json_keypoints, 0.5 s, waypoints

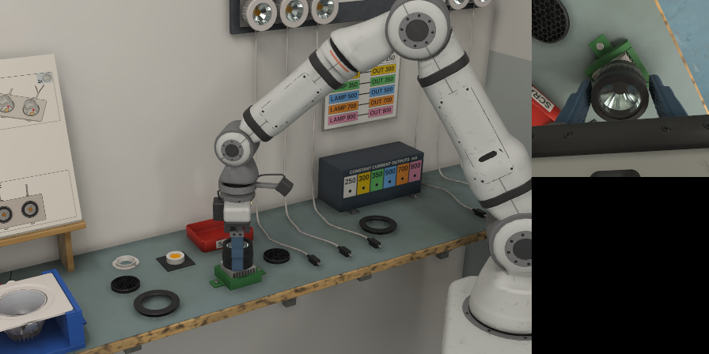R 560 27 52, 0 0 -100, -28 96 0, 66. Camera 183 1211 724, 24 -89 -38, -96 -27 0
{"arm": {"points": [559.9, 27.2, 172.0, 572.3, -14.1, 52.0, 548.5, 68.9, 52.0]}}

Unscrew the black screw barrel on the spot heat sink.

{"arm": {"points": [560.7, 27.5, 172.7, 526.2, 1.3, 52.8, 594.8, 53.8, 52.7]}}
